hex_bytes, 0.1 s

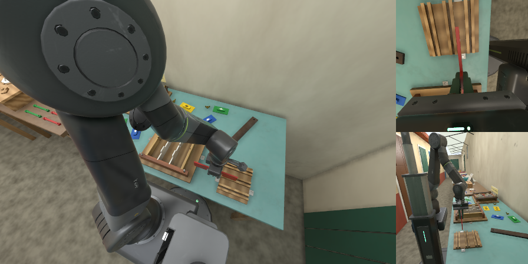R 76 593 194, 0 100 -1, -36 0 -93, 5. Base. Head -68 56. Camera 710, 0 83 56, 100 0 0

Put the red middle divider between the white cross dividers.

6C379B7D2800800800FF2800800800800800
